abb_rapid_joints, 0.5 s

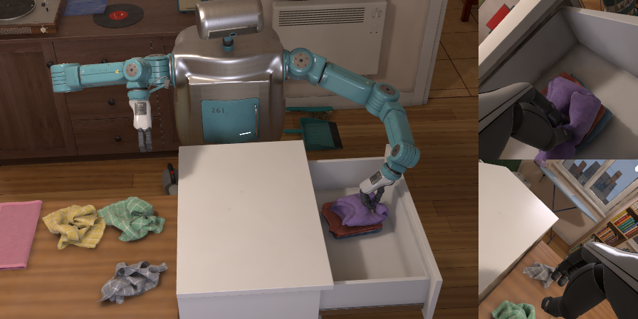R joints 124 72 -80 138 85 -91 66, 408 -260 342, 0 0 -100, 100 0 0, 30, tips 15 25 124, 21 69 125, 4 69 125. L joints 57 66 -44 77 101 -86 -82, 473 445 104, -1 15 -99, -9 98 16, 0, tips 16 -37 124, 22 -52 126, 2 -47 125. Torso joints 241. Base. Camera 1986 -29 1600, -76 2 -65, 5 100 -2
T_ROB_R: MoveAbsJ [124.3,71.8,-80.4,138.4,85.0,-91.1,66.1], vmax, fine, tool0;
T_ROB_R: g_MoveTo 29.9;
T_ROB_R: Set_thumb [14.8,24.5,124.2];
T_ROB_R: Set_index [21.2,69.4,125.2];
T_ROB_R: Set_middle [4.2,69.4,125.4];
T_ROB_L: MoveAbsJ [56.9,66.3,-44.0,76.8,101.0,-86.5,-81.6], vmax, fine, tool0;
T_ROB_L: g_MoveTo 0.0;
T_ROB_L: Set_thumb [16.1,-37.2,124.4];
T_ROB_L: Set_index [22.1,-51.9,126.1];
T_ROB_L: Set_middle [2.5,-46.6,124.8];
Set_torso [241.1];
Set_base [0.0,0.0,0.0];

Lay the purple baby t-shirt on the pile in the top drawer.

T_ROB_R: g_MoveTo 29.4;
T_ROB_R: Set_thumb [15.2,24.7,123.8];
T_ROB_R: Set_index [21.1,68.8,126.0];
T_ROB_R: Set_middle [4.2,69.4,125.7];
T_ROB_L: MoveAbsJ [56.7,64.4,-42.4,71.7,106.2,-89.6,-88.2], vmax, fine, tool0;
T_ROB_L: Set_thumb [19.7,-73.2,105.6];
T_ROB_L: Set_index [17.5,-23.8,110.8];
T_ROB_L: Set_middle [5.4,-37.0,118.2];
